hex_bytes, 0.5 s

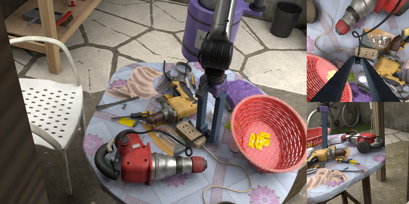R 291 1018 906, 13 99 12, -68 0 74, 25. Camera 1047, 6 69 72, 100 -8 0

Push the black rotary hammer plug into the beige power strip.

79B8215C9822A355C3FFF
